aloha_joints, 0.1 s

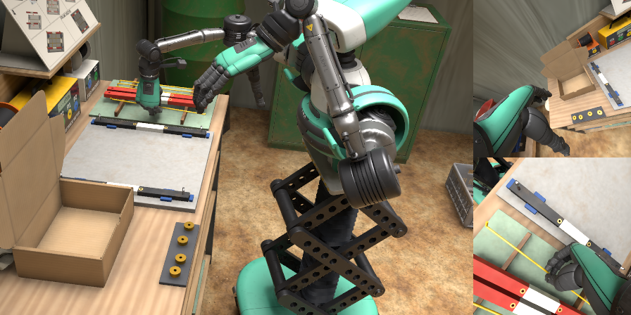R joints 98 54 -92 85 86 -92 -42, 514 -344 903, -20 -65 -74, 21 71 -68, 1, tips 15 39 125, 24 55 125, 6 54 126, -10 41 61, -21 40 56. L joints 116 67 -48 104 88 -114 34, 413 323 1268, 0 0 -100, -100 0 0, 96, tips 15 12 123, 21 -106 124, 4 -106 125, -13 -107 122, -28 -104 102. Torso joints 220. Base. Camera 589 1151 1701, -20 -81 -55, -98 18 9
[2.029, 1.164, -0.845, 1.811, 1.534, -1.997, 0.593, 1.00, 0.015, 0.012, 0.123, 0.021, -0.106, 0.124, 0.004, -0.106, 0.125, -0.013, -0.107, 0.122, -0.028, -0.104, 0.102, 1.714, 0.943, -1.608, 1.484, 1.509, -1.600, -0.739, 0.01, 0.015, 0.039, 0.125, 0.024, 0.055, 0.125, 0.006, 0.054, 0.126, -0.010, 0.041, 0.061, -0.021, 0.040, 0.056, 0.220, 0.000, 0.000, 0.000]

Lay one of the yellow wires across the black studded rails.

[2.030, 1.163, -0.845, 1.812, 1.534, -1.997, 0.594, 1.00, 0.015, 0.012, 0.123, 0.021, -0.106, 0.124, 0.004, -0.106, 0.125, -0.013, -0.107, 0.122, -0.028, -0.104, 0.102, 1.716, 0.885, -1.642, 1.465, 1.447, -1.648, -0.699, 0.00, 0.015, 0.045, 0.124, 0.023, 0.053, 0.124, 0.006, 0.051, 0.125, -0.010, 0.041, 0.061, -0.021, 0.040, 0.056, 0.220, 0.000, 0.000, 0.000]
